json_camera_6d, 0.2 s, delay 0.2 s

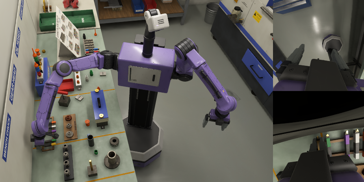R -576 325 1397, -31 65 69, -23 -76 61, 11. L 428 195 1315, -6 64 77, -99 -16 6, 94. Base. Camera 1351, 6 -64 -76
{"right": {"position": [-0.576, 0.325, 1.397], "rotation": [-0.922, -0.029, -0.386, -0.232, -0.756, 0.612], "gripper": 0.011}, "left": {"position": [0.428, 0.195, 1.315], "rotation": [-0.157, 0.752, -0.641, -0.986, -0.158, 0.057], "gripper": 0.094}, "base": [0.000, 0.000, 0.000]}

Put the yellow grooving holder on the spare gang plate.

{"right": {"position": [-0.564, 0.267, 1.326], "rotation": [-0.767, 0.242, -0.594, -0.584, -0.647, 0.491], "gripper": 0.000}, "left": {"position": [0.429, 0.194, 1.315], "rotation": [-0.157, 0.751, -0.642, -0.986, -0.158, 0.057], "gripper": 0.094}, "base": [0.000, 0.000, 0.000]}
